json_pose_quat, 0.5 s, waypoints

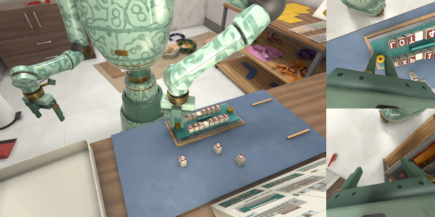R 365 -303 2, 0 0 -100, 0 100 0, 110. L 360 272 58, 0 0 -100, -3 100 0, 22. Base. Camera 829 348 585, -70 -19 -69, -22 97 -5
{"right": {"position": [0.365, -0.303, 0.002], "rotation": [0.000, 0.000, -1.000, 0.000], "gripper": 0.110}, "left": {"position": [0.360, 0.272, 0.058], "rotation": [0.001, -0.017, 1.000, 0.000], "gripper": 0.022}, "base": [0.000, 0.000, 0.000]}

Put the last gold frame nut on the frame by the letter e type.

{"left": {"position": [0.361, 0.272, 0.057], "rotation": [0.002, -0.020, 1.000, 0.003], "gripper": 0.037}}
